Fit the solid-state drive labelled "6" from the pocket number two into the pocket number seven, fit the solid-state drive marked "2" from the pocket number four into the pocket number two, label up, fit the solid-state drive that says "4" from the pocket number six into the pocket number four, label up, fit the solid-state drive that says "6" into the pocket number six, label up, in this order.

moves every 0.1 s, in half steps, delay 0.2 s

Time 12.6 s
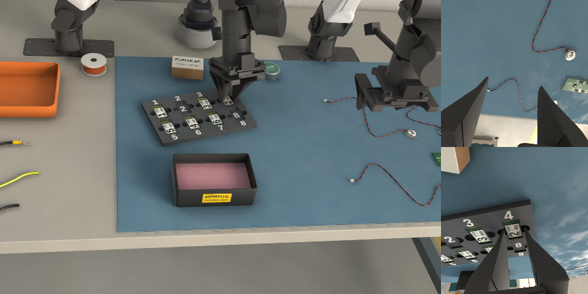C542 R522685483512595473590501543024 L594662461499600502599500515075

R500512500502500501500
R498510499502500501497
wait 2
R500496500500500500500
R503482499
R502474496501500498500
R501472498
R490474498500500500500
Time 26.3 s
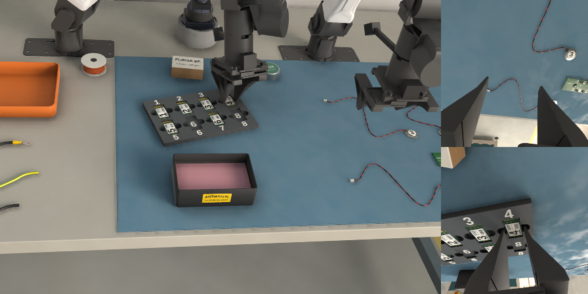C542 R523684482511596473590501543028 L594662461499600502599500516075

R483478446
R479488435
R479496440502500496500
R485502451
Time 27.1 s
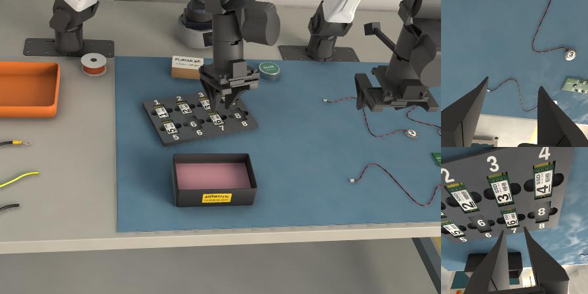C542 R518680467513595473591500542028 L594662461499600502599500515075

R500512500
R498510499
hold
hold
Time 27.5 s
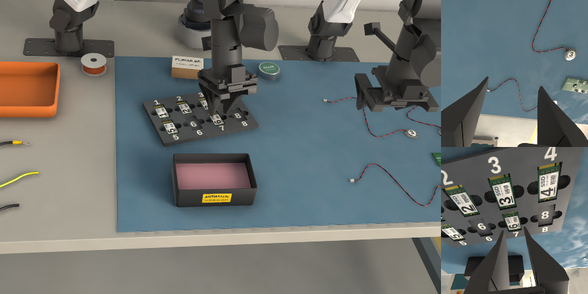C542 R517682467512596473591500542028 L594662461499600502599500516075

R500506500
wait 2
R501510498500500500500
R501516498
R499518497499502502500
R498516499
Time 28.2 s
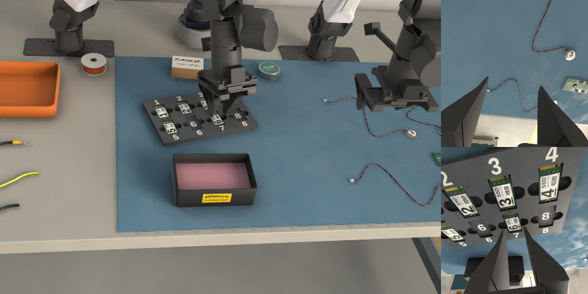C542 R517682467512596473591500542028 L594662461499600502599500516075

R497514497
R500514500500500500500
R502514501
hold
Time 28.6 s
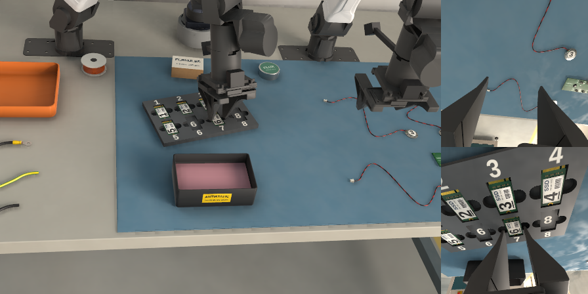C542 R517685466511596473591501541028 L594662461499600502599500515075

hold
R498510499500500500491
hold
hold
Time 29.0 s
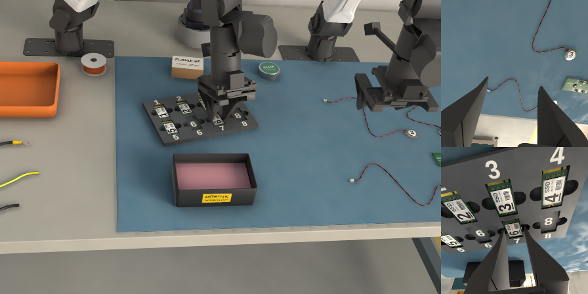C542 R517685466512595473591501541028 L594662461499600502599500516075

hold
R497510501501500503497
hold
R496510498
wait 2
R500496500500500500500
R501482498498500499500
R503474499498500499500
R500470496
R486466492497500501500
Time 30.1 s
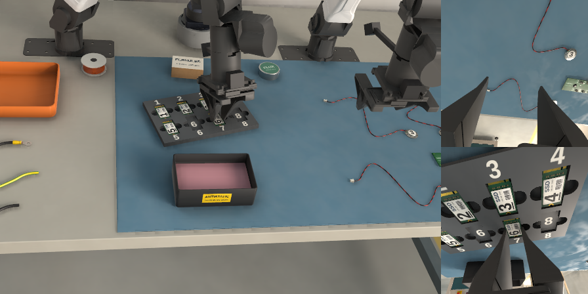C542 R517685467512595473591500542021 L594662461499600502599500516075

R472468489498500506500
R453476483500500511500
R438486482501500513500
R444494484501500513500
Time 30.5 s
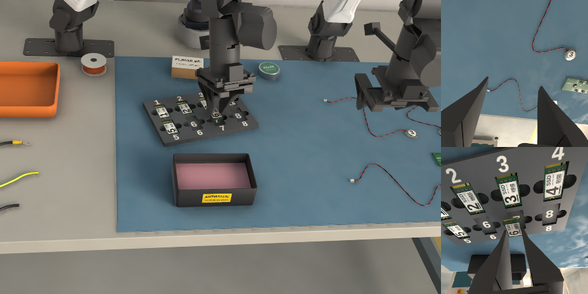C542 R515680466510596472591502542021 L594662461499600502599500516075

R455502488500500511500
R478510495500500506500
R496516500
R503514497
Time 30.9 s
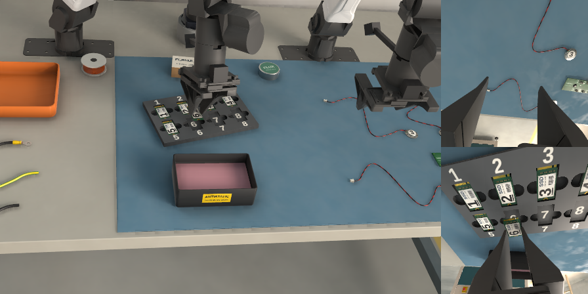C542 R505679462502596473590510541021 L594662461499600502599500516075

R504514495
R503514497501502503500
R501512498
R501508498
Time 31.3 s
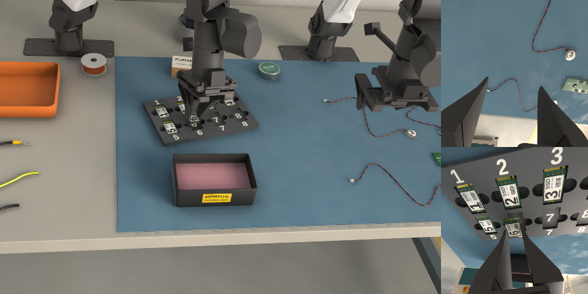C542 R505681462502596473590510542021 L594662461499600502599500516075

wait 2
R503504499500498500500
R505508498501496498500
R507512499501496498500
R506512500
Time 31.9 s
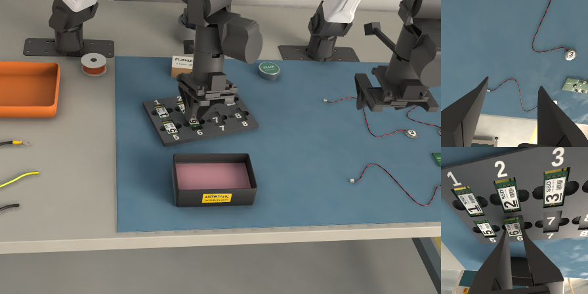C542 R505683462500596474590511542021 L594662461499600502599500516075

R506508496500500500500
R510506497498500499500
hold
R504502495499500502500
